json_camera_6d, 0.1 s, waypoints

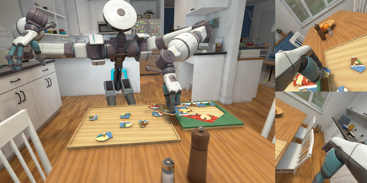R -526 -131 779, 4 95 31, -29 30 -91, 119, tips 21 -14 152, 30 130 154, 6 130 155. L 165 81 785, 2 95 31, -31 -28 91, 0, tips 21 -43 153, 24 -70 155, 9 -55 79. Base. Camera 407, -4 -95 -31
{"right": {"position": [-0.526, -0.131, 0.779], "rotation": [0.955, 0.049, -0.291, -0.292, 0.305, -0.907], "gripper": 0.119, "thumb": [0.021, -0.014, 0.152], "index": [0.030, 0.130, 0.154], "middle": [0.006, 0.130, 0.155]}, "left": {"position": [0.165, 0.081, 0.785], "rotation": [-0.949, 0.116, -0.292, -0.313, -0.284, 0.906], "gripper": 0.000, "thumb": [0.021, -0.043, 0.153], "index": [0.024, -0.070, 0.155], "middle": [0.009, -0.055, 0.079]}, "base": [0.000, 0.000, 0.000]}

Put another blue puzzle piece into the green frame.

{"right": {"position": [-0.525, -0.131, 0.778], "rotation": [0.955, 0.051, -0.291, -0.292, 0.305, -0.906], "gripper": 0.119, "thumb": [0.021, -0.014, 0.152], "index": [0.030, 0.130, 0.154], "middle": [0.006, 0.130, 0.155]}, "left": {"position": [0.253, 0.063, 0.829], "rotation": [-0.688, 0.256, -0.679, -0.724, -0.189, 0.663], "gripper": 0.000, "thumb": [0.022, -0.052, 0.150], "index": [0.026, -0.060, 0.152], "middle": [0.009, -0.055, 0.079]}, "base": [0.000, 0.000, 0.000]}
